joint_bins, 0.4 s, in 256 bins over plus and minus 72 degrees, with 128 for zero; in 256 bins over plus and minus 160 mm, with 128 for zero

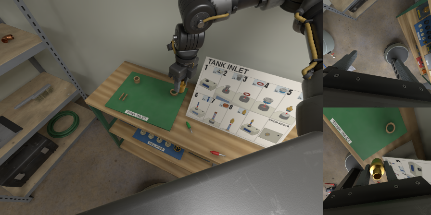R joints 112 30 -114 113 -71 12 142, 489 -219 207, 1 1 -100, 48 -88 0, 38. L joints -1 131 2 113 -72 37 120, 355 534 382, 0 0 -100, 0 -100 0, 110. Torso joints 736. Base. Camera 119 -22 641, 55 -17 -82, -30 -95 0

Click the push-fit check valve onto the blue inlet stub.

129 131 128 132 127 128 129 68 128 128 128 128 128 128 128 255 128 128 128 128
